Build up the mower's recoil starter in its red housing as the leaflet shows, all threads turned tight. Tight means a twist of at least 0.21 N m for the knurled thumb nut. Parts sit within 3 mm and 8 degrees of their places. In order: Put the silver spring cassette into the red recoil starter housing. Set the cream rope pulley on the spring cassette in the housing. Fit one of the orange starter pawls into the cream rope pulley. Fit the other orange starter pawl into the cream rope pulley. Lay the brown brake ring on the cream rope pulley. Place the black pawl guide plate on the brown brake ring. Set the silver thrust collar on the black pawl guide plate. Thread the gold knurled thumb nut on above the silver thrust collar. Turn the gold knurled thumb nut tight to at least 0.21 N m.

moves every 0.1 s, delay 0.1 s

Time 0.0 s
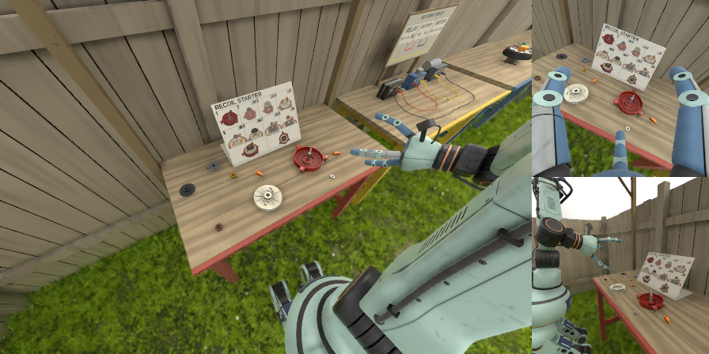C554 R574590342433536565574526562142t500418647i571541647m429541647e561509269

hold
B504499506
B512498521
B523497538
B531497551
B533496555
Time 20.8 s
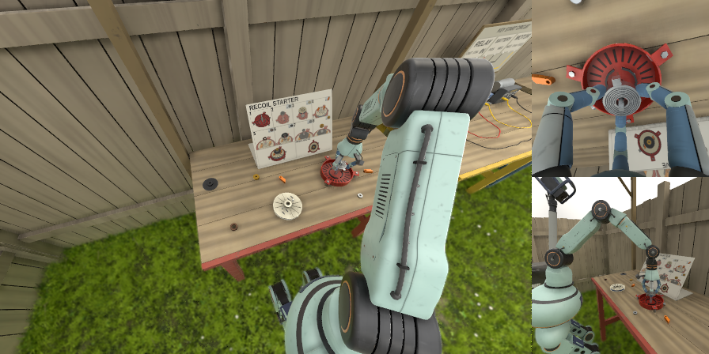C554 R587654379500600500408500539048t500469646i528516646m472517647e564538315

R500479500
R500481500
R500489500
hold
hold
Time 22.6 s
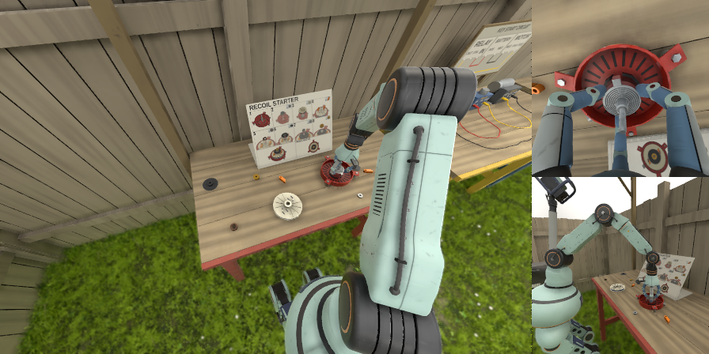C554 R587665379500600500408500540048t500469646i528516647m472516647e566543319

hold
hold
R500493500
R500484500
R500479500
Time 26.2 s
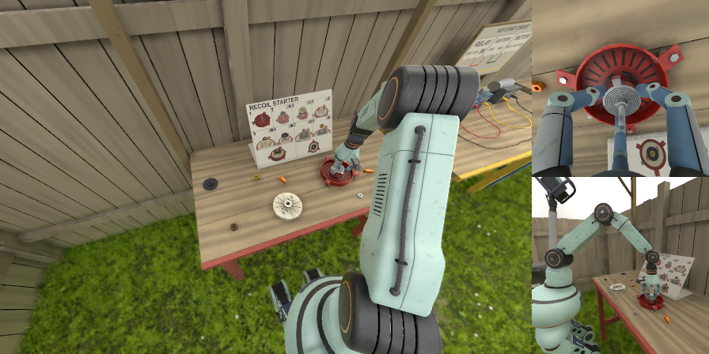C554 R587661379500600500408500539048t500469646i528516646m472516647e565542318

R500478500
R500479500m513496496
R500479500
R500480500
R500481500
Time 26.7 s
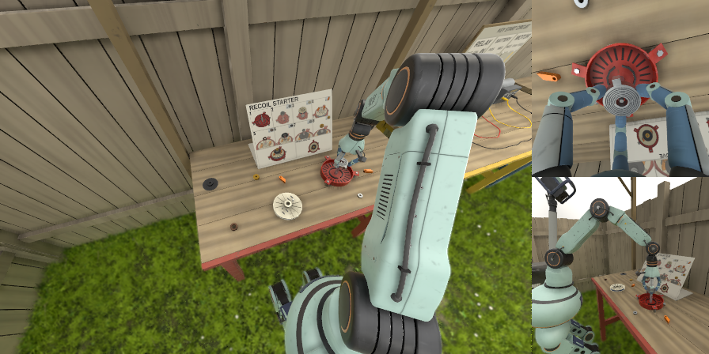C554 R587650379500600500408500539048t500469646i528517646m472517647e564536313

R500489500
R500496500
hold
hold
R500502500
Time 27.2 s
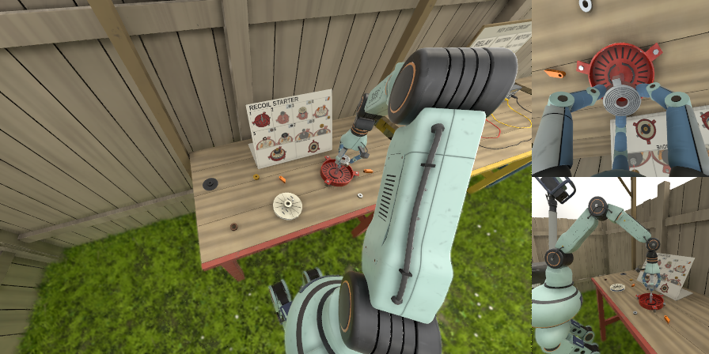C554 R587646378500600500408500539048t500469646i528517647m472517647e563534311

R501505500500501500500
R500512500
R500520500
R500524500
R500525500
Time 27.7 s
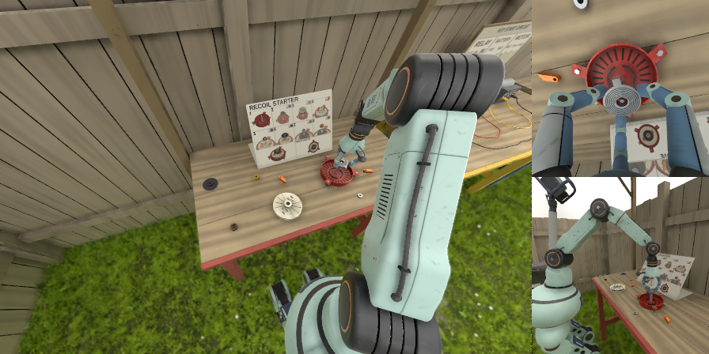C554 R588652379500600500408500540048t500469646i528517647m472517647e564536313

R500526500
R500526500
R500524500
R500521500
R500512500
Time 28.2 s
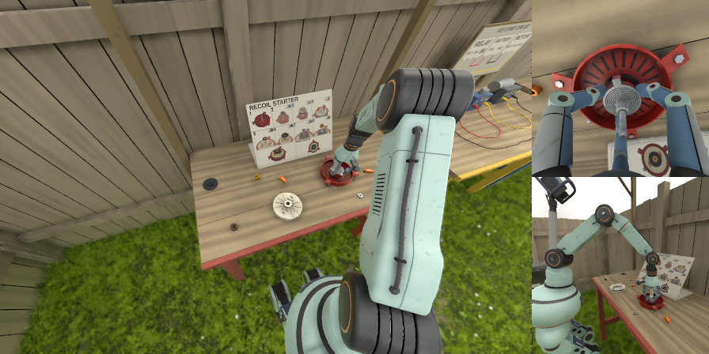C554 R587666379500600500408500540048t500469646i528517647m472517647e566543319

hold
R500501500
Rt501507498i487495497m512494496
Rt500505499i490496498m509496497
Rt500502499i497499499m503499499
Rt500499500i501501500m499501500
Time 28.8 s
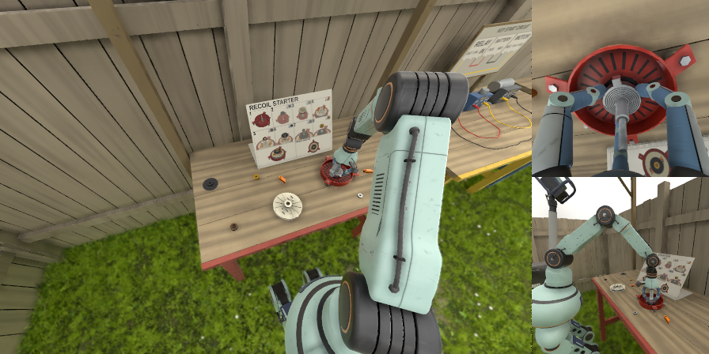C554 R587668379500600500408500540048t500468646i529516646m472517647e566545320

Rt500497500i503502500m498502500
Rt500495500i504503500m496503500
Rt500492500i508505500m493504500
Rt500494500i508505501m495502500
Ri507504501
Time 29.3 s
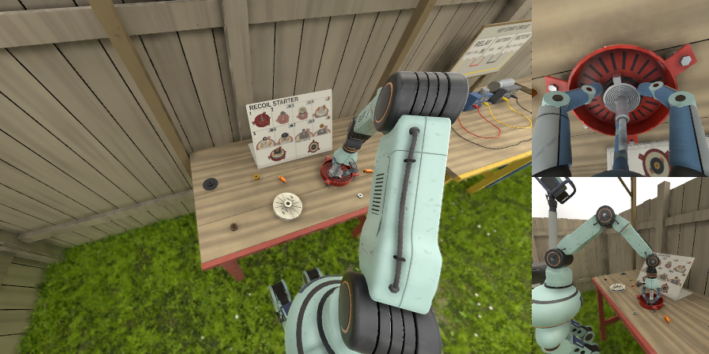C554 R587668379500600500408500540062t500461646i534520646m466520647e566545320

Ri501500500
Ri498499500
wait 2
R500484500
R500467500
R500451499
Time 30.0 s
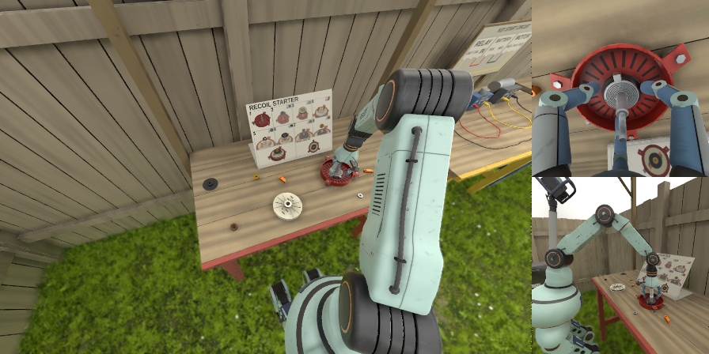C554 R587663379500600500408500540065t500459646i535521647m465520647e565543319

R498446497501502500500
R485454488506511499500
R469471476511521498500
R458488467516528500500
R454502464517532503500
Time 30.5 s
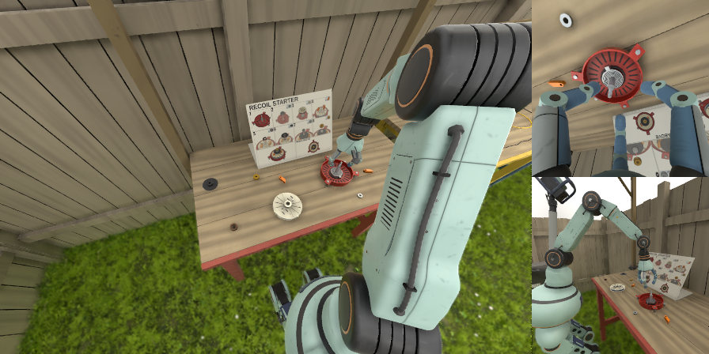C554 R579642372504599512419496559065t500459646i535521647m465520647e559526303

R453508462515533507500
R451509461512533510500
R452509462507533513500
R451509462503533516500
R450509462499533517500
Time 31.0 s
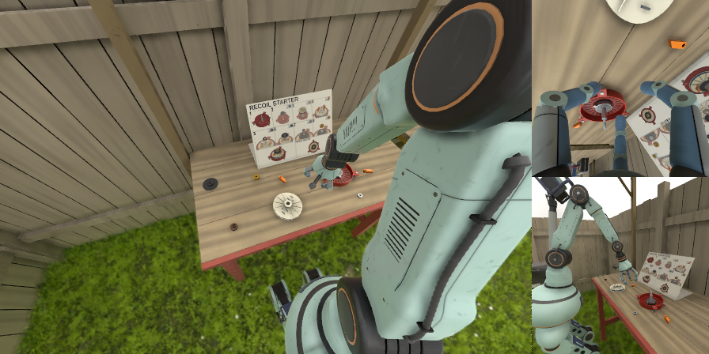C554 R553646352503595532470470591065t500459646i535521647m465520647e548515285

R451509464496532517500
R455508468494529515500
R460507471493526512500
R468505477494520509500
R477503484495514506500
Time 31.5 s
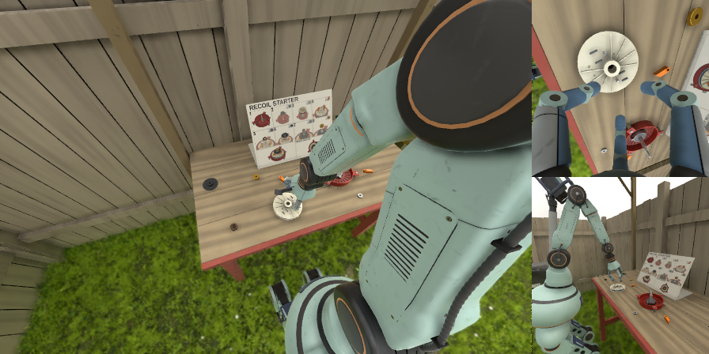C554 R530650334495596526528476593065t500459646i535521647m465520647e542512279

R487502492497507504500
R494501498
hold
R499500500499500500500
hold
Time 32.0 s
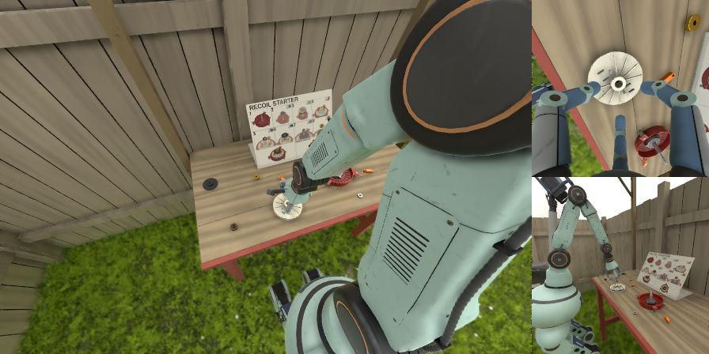C554 R526651331493597523538481591065t500459646i535521647m465520647e540512279

hold
R500501502497511502500t500506500i495497500m505497500
R500503503494523503500t500501500i498499500m502499500
R499505504492529504500t500505499i494496498m507496498
R499505504491531504500t500505500i496497500m505497500
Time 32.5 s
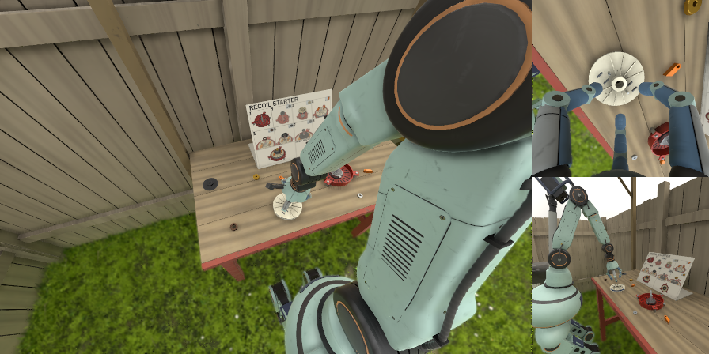C554 R525652332495598519557488581059t500462646i533519647m468519647e540513281

R500505505491533503500t500504500
R500506504491534502500t500504501i497498501m503498501
R499508504492533501500t500504500i496498500m503498500
R499511504492532500500t500501500i498499500m501499500
R499518503494524499500t500504499i494497498m506496498
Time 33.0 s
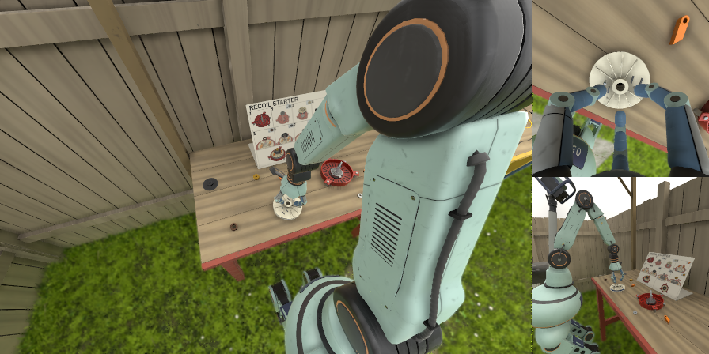C554 R525655334499600505594500533045t500469646i527515647m474515647e538517288

R500523502497514499500t500499500i499500500m501500500
R500522501499507500500t500503499i496498499m504498499
R500517500t500499501i501501501m499501501
R500510499t500503499i497498499m503498499
Rt500500501i501501501m498501501
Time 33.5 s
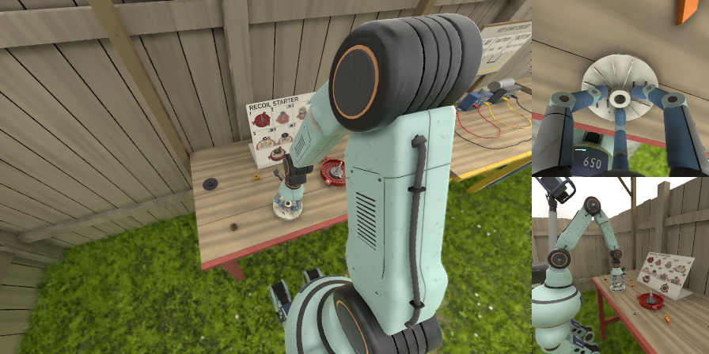C554 R525665334500600500599500514040t500471646i524514646m477514646e535524298

R500502500
Ri502501501m496501502
Rt500504500i496498500m501498501
Rm502498501
Rt500505500i496497500
Rt500504500i496497500m503498501
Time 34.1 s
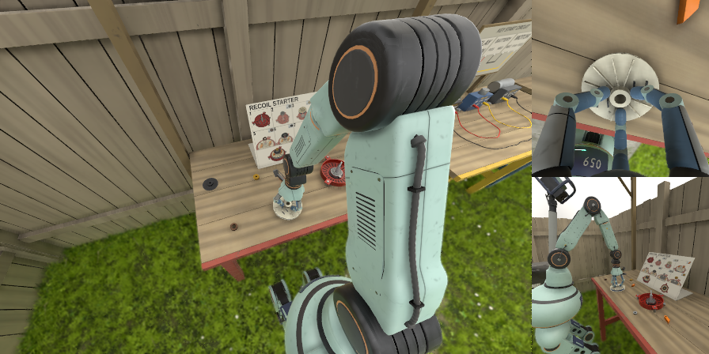C554 R525665334500600500599500514034t500475646i521512646m478513646e535524299

Rt500504500i496497500
Rt500504500i500499500m503498500
Rt500499500m503497500
Rm503497501
Rt500501500i499499499m499500500
Rt500505499i495497498m503499499
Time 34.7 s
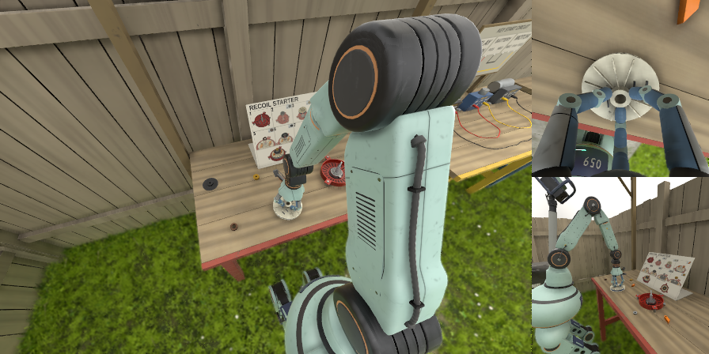C554 R525665334500600500599500514029t500477646i520511647m482510646e535524299

Rt500508497i490495496m506497497
Rm507496497
R500500501t500506498
R502490501
R506478504
R518468512502503500500
R531466522505505500500i493494497
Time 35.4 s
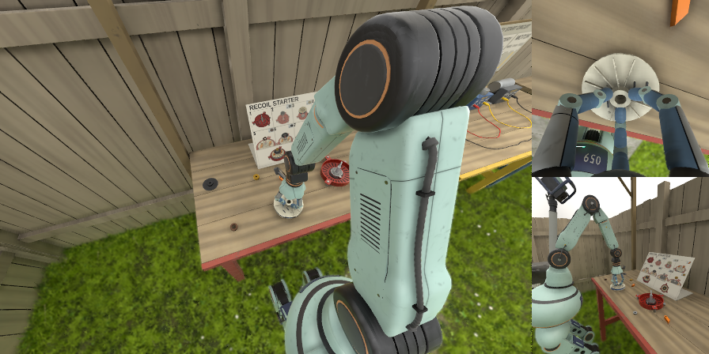C554 R526661335500600500599500514026t500479646i518511646m482511646e537521295

R542472529513507500500
R548480532520508500500
R550484533521508498500
R550485534517508497500
R550486536505508498500
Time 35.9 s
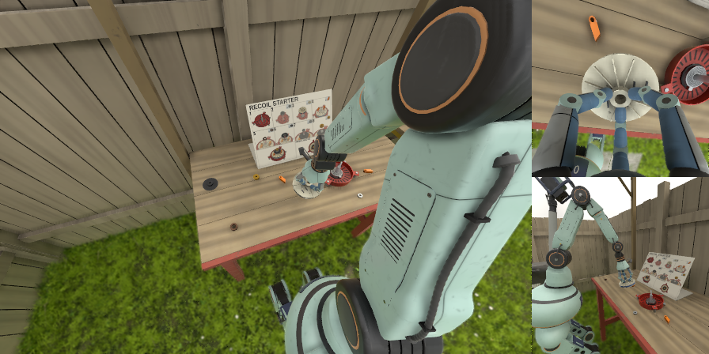C554 R548647351501597525600499501026t500479646i518511647m482511646e546515286

R552486538492508499500
R551486538483508502500
R549486537479508504500
R545488533483507504500
R538491527490506503500
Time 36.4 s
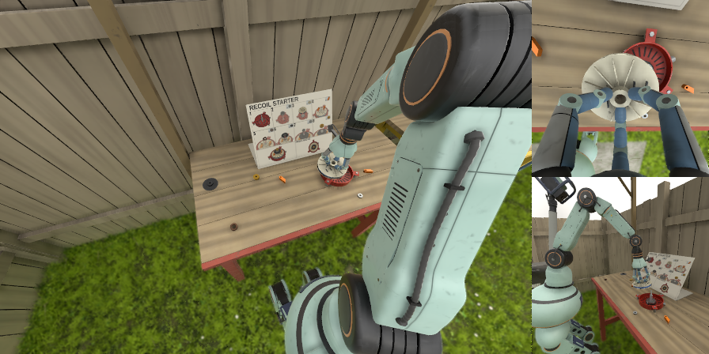C554 R575640370502600509599499487026t500479646i518511647m482511646e556523299

R525500518496504501500
R513509510500503500500
R505510505
R501505501
R499501500
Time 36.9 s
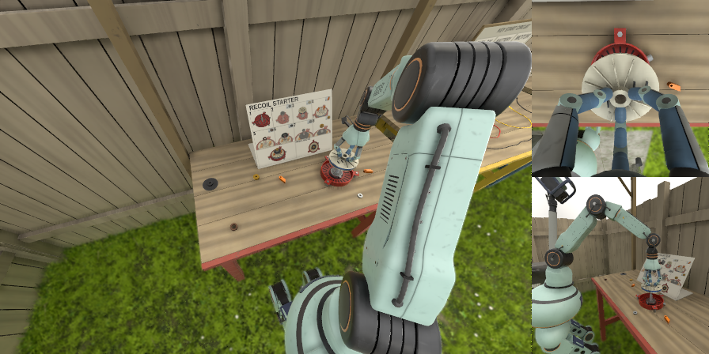C554 R587641378499600500598501479026t500479646i518511647m482511645e563532309

R499500500
hold
hold
R500501499
R499504499500499500500
R499510500
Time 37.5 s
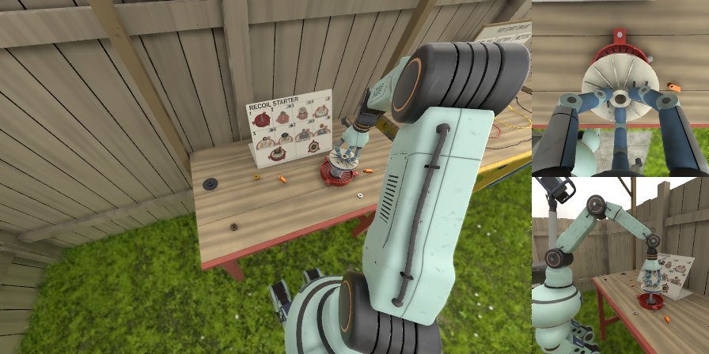C554 R587641378500600500598500479026t500479646i518511647m482511645e563532309

R500517500
R500521500
R500523500
R500522500
R500522499
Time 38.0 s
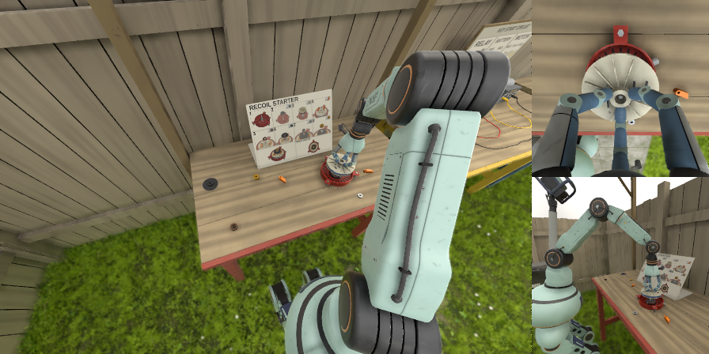C554 R587650378500600500598500480026t500479646i518511647m482511645e564536313

R500521500
R500519500
R500511500
hold
hold
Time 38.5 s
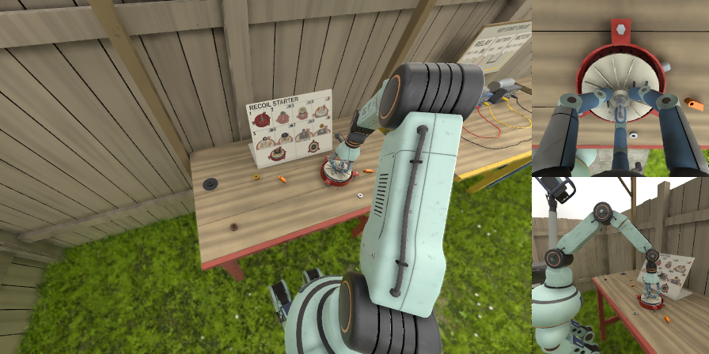C554 R587661378500600500598500480026t500479646i518511647m482511646e565541317

R500500500t500505498i495495497m504497498
Rt500502499i498498499m501499499
Rt500499500i501501500m499501500
Rt500497500i503502500m497502500
Rt500495500i504502500m496502500
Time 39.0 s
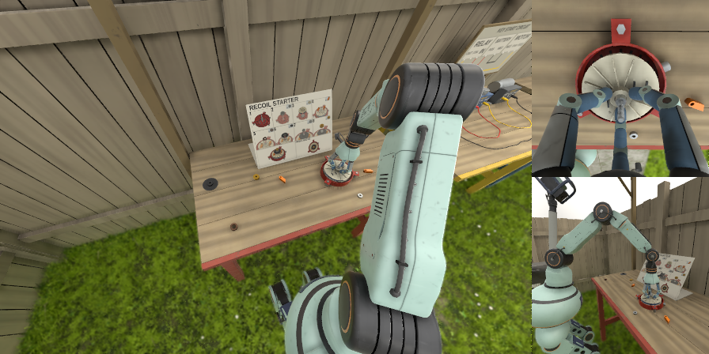C554 R587661378500600500598501480029t500477646i520512647m481511646e565540317

Rt500494500i506503500m495503501
Ri504502500m496502501
Rm497501501
Rm497501501
R500500500m497501501
R500497500m496502501
R500486500
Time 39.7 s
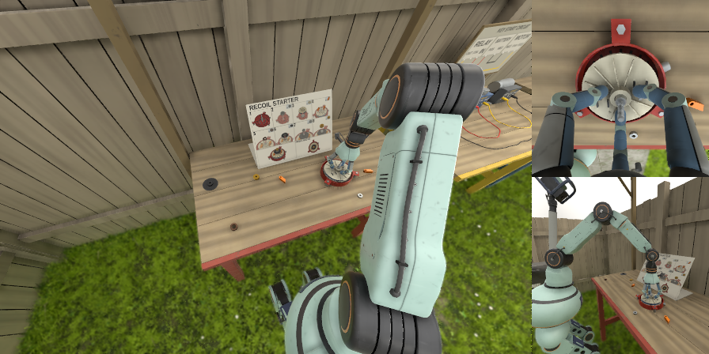C554 R587660378500600500598500480041t500471646i525515647m476514646e565540317

R500472499m499500500
R495459498502500499500m501500500
R486455496505501498500
R468473491512501497500
R452497485519501496500
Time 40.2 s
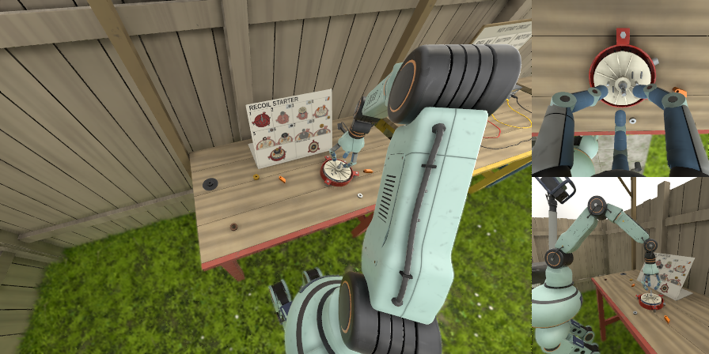C554 R584645378501600504598500480042t500471646i525515647m474515647e561531309

R444510483520501497500
R444512483517501500500
R445514484513501503500
R445514485508501505500
R444514485503500506500
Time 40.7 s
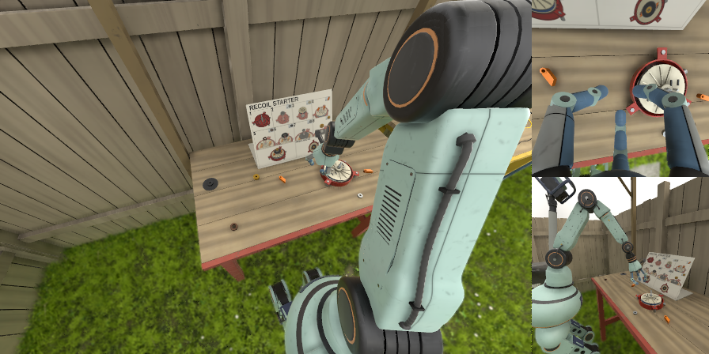C554 R556648370504594535598504478042t500471646i525515647m475515647e548520296

R444513486499500507500
R449512487496500506500
R455510489496500505500
R465508492497500504500
R476506494498500503500
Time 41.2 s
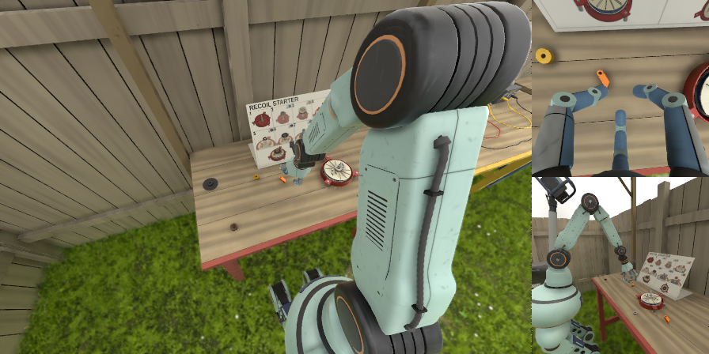C554 R529654363495594534597513478042t500471646i525515647m475515647e539522296

R487502497
R495500499
hold
hold
R499510507497500499500t500501500i498499499m503498499
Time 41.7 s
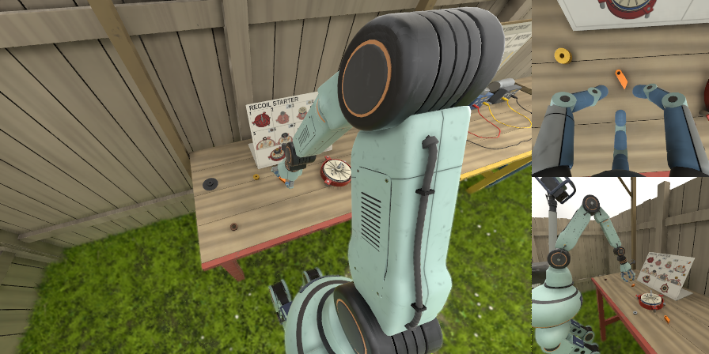C554 R523656361493594533596515477042t500471646i525515647m475515647e537522297

R498520514493499498500t500505499i493496498m507495498
R497523516483499496500t500501500i498499500m502498500
R497520513475500495500t500504499i495497499m505497498
R498519508480500496500t500501500i500500501m501500500
R500518504489500498500t500504499i496497498m505497498
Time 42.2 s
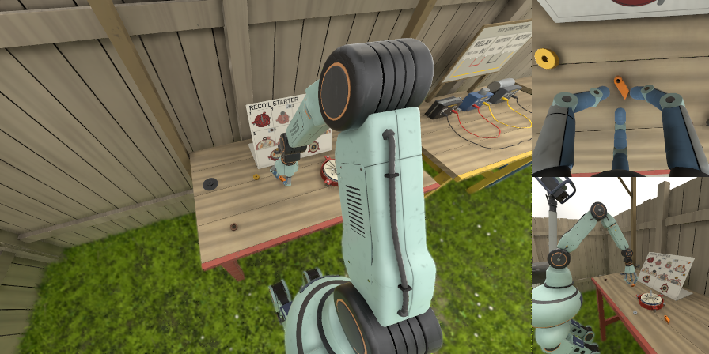C554 R522665366498599510597504475033t500474646i521512646m479512646e534533309

R500511501496500499500t500500501i499500500m500500501
R500504500i502501501m497502501
hold
hold
Rt500505500i496498500m503498500
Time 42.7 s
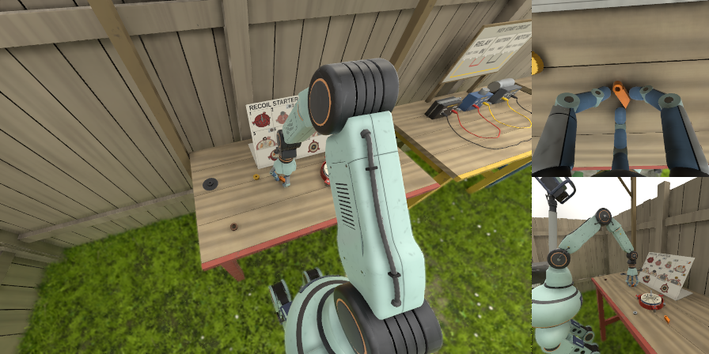C554 R522670367500600500597500475032t500475647i521512646m479512646e533539315

Ri496498500
Rt500505500i496498500m503498500
Rt500505500i496498500m503498500
Rt500505500i496498500m503498500
Rt500505500i496497500m503498500
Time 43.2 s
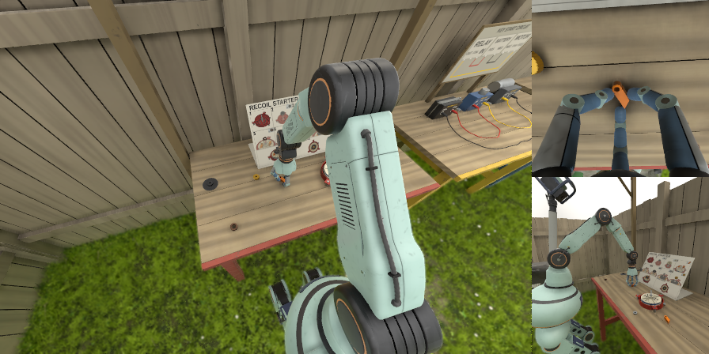C554 R522670367500600500597500475023t500481647i517510647m482510646e533539315

Rt500500499i500499500m504498500
Rt500503499i496497498m503499499
R500498500t500505497i493496496m505498497
R500490500t500505498m503499498
R503479500i493495497m503499499
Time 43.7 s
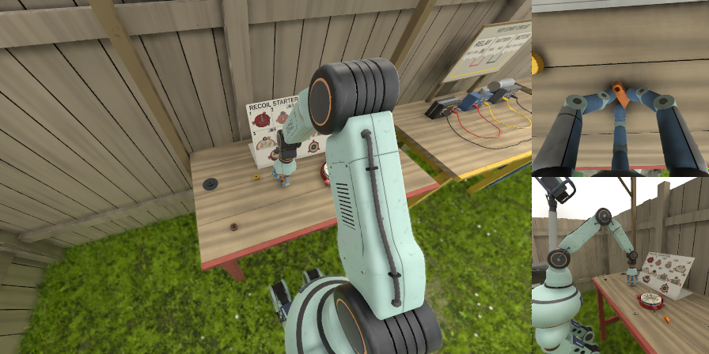C554 R522669367500600500597500475018t500484646i516509647m485508646e533539314

R512467501500503500500i494495497m503501499
R524460502502506500500
R539466502510509501500i494494497m503501499
R551476501517511501500
R556483502518513500500
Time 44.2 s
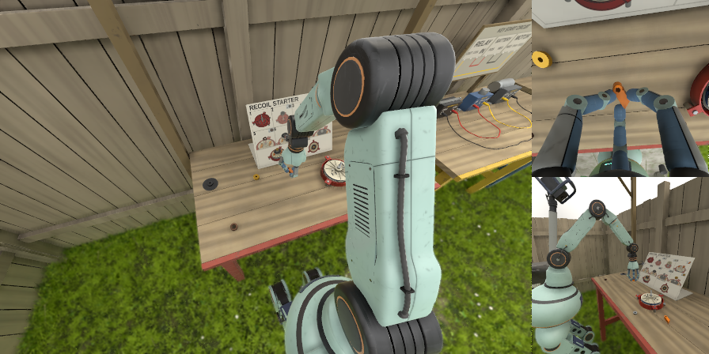C554 R532653368499600507595503467016t500485646i515510647m486507645e540528304

R558486503513514498500
R558488505499514497500
R558488507487514498500
R557489507484514500500
R555493505486513500500
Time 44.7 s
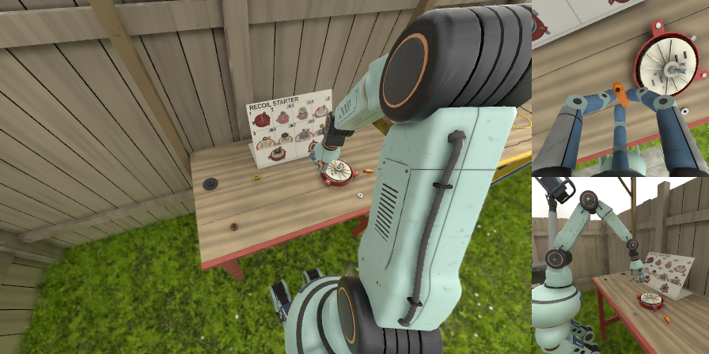C554 R563645370505599516584504445017t500485646i516509647m486507645e551523299

R537510503492508500500
R518527502497504499500i494494497m503502500
R505529501
R501523500
R500514500
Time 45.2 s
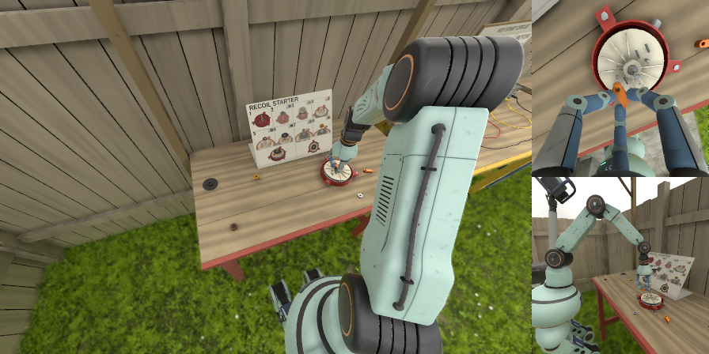C554 R580652371506600502575497434017t500485646i516509647m486508646e558531309

R500507500
hold
hold
hold
R500501500
R500503500
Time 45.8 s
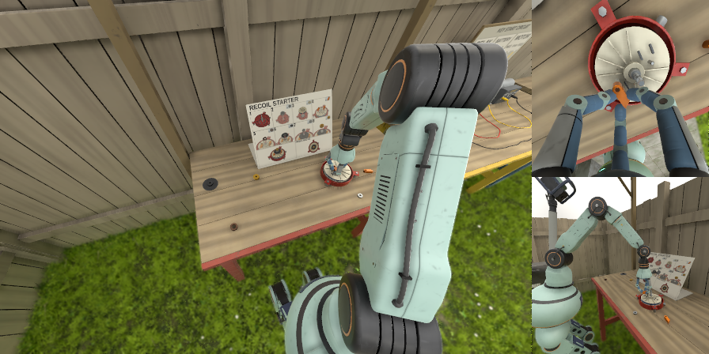C554 R580656371506600502575496434017t500485646i516509647m486508646e559532311

R500507500
R500510500
R500511500
R500510500
R500506500
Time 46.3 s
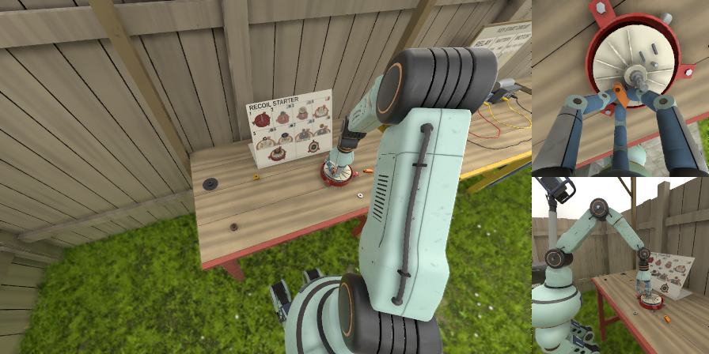C554 R580660371506600502575496434017t500485646i516509647m486508646e559534313

hold
hold
Rt500501500i496497498m501501500
Rt500499500i499500500m500500501
Rt500498500i502501500m498501500
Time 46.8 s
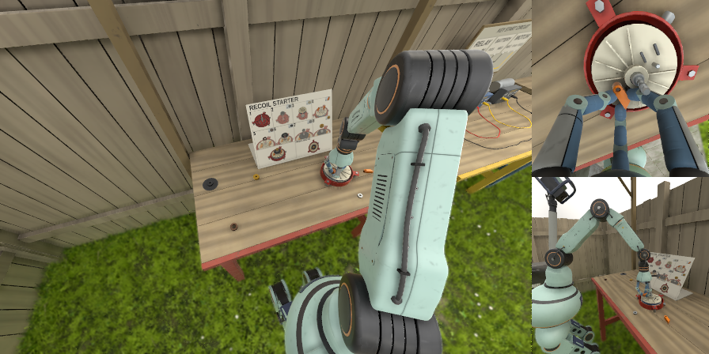C554 R580661371506600502575497434016t500486646i516510647m487508645e559535313

Rt500495500i503502500m496502500
Rt500496500
Ri502501500
Rm500501500
hold
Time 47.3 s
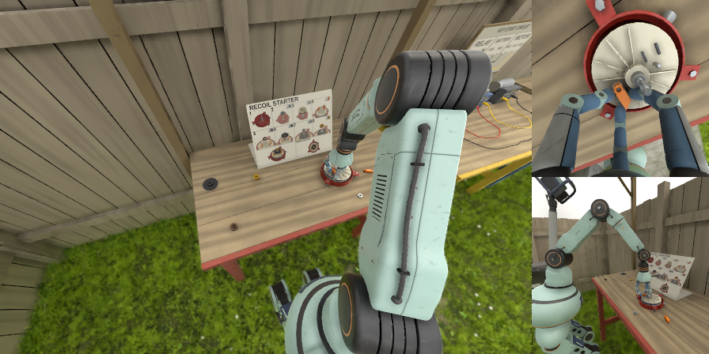C554 R580661371506600502575497434025t500481646i520512647m483510646e559535313

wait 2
R502498500
R503496501
R502496501t500499500m499500500
Rt500498501i500499500
hold
Rt500499500
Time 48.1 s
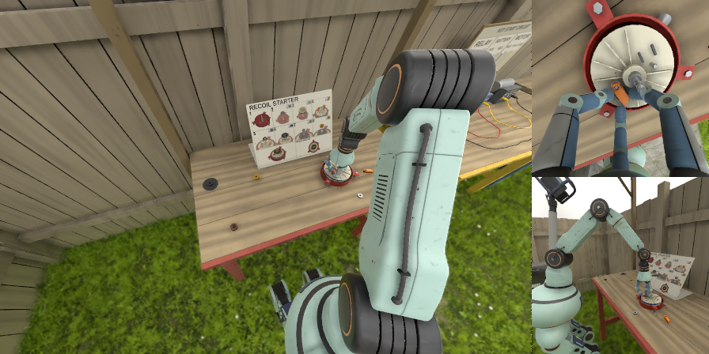C554 R580660371506600502575497434026t500480646i520512647m483510646e559535313

Rt500504500i494497499m502498501
hold
Rm503498501
Rt500502500i496497500m504498500
Rt500499500i500499500m505498500
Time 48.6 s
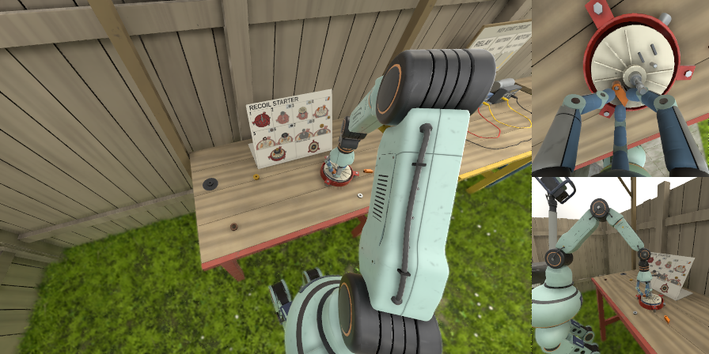C554 R580660371506600502575497434020t500483647i516509647m484509647e559535313

Rm505497500
Ri500500499m506497499
Rt500501500i497499499m503499499
Rt500505498i493497497m506497496
Ri492496497
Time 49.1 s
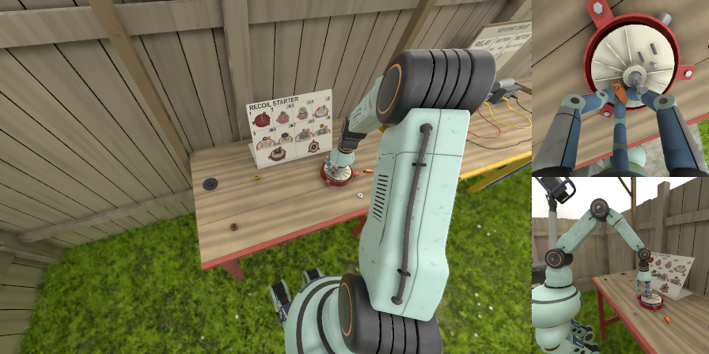C554 R580660371506600502575497434017t500482647i516509647m488506647e559535313

Rm506498497
hold
hold
R500496500
R500491500
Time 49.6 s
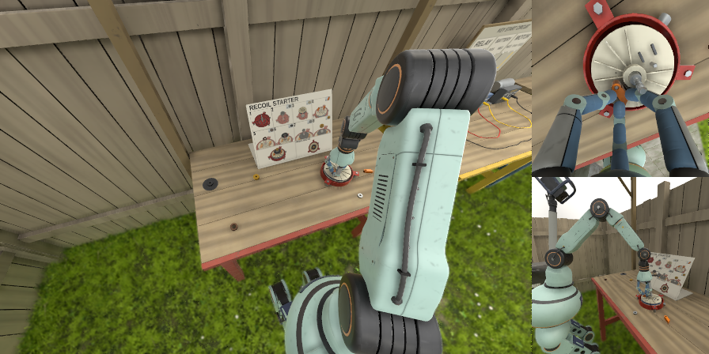C554 R580660371506600502575497434012t500485645i515508646m490504645e559535313

R500488500
R500489500
R500494500
hold
hold
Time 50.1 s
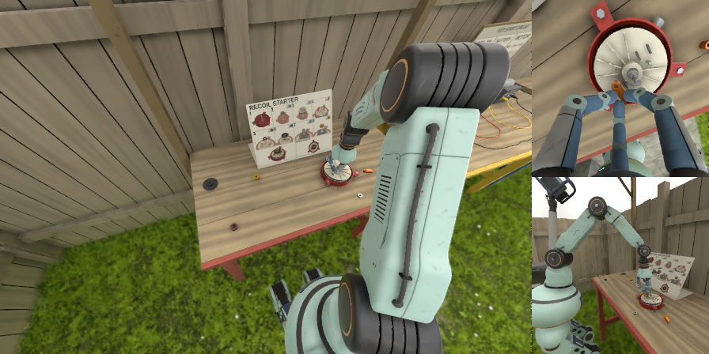C554 R580655371506600502575497434009t500486645i513507646m491503645e559532310

R500501499503502500500t500499501i497499499m502501500
R500503498506503500500
R500502497506503500500m502501499
R500503498505502500500
R500507499
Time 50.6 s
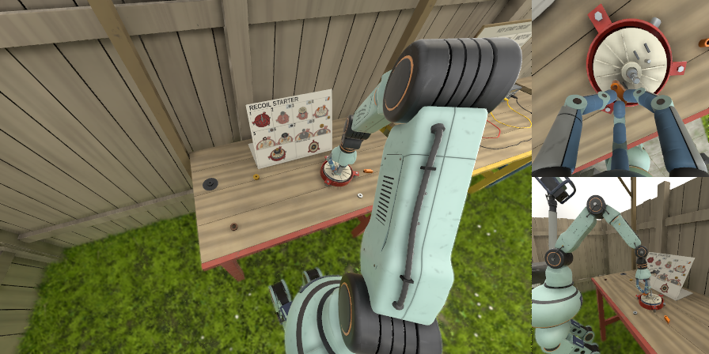C554 R580656371506599509573501432010t500485646i513507646m491504645e559531309

R500510500
R499507500
R499503500t500501500
hold
Ri499500500
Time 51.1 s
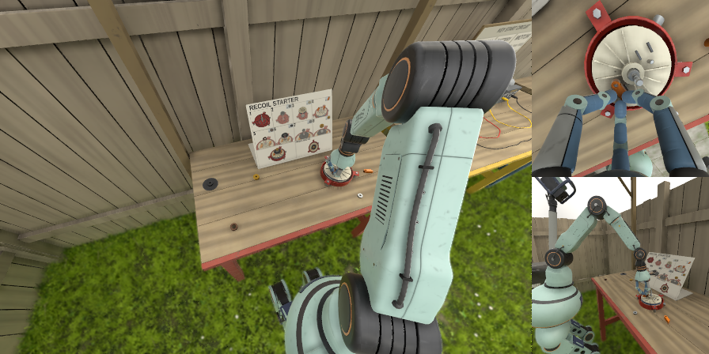C554 R580659371507599510573502431006t500486646i510506645m493504644e559531310

Rt500501499i498499499m501499500
Rt500502499i498499499m502499500
Ri498499499m502499500
hold
hold
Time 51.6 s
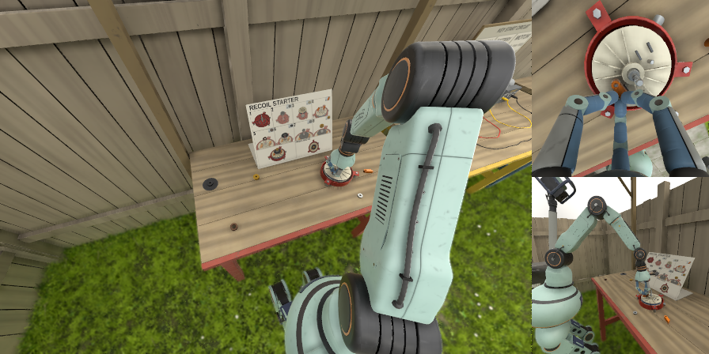C554 R580659371507599510573502431003t500488645i509505644m495503644e559532310

Rt500498500i501501500m498501500
Rt500494502i506504502m492505502
Rt500491502i509506502m487507502
Ri509505502m487507503
Rm488506503
Rt500498500m493504502
